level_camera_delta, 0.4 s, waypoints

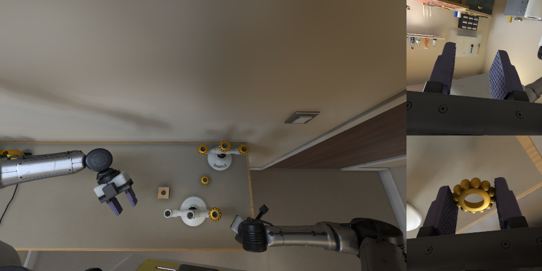R 156 753 -108, 0 100 0, 82 0 -57, 46. L -257 587 -23, 44 43 -79, 87 0 49, 43. Base. Head 7 69. Camera 822, 0 93 36, 100 0 0

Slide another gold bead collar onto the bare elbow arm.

R475443589500499500496 L500500500500500500500 B500500500
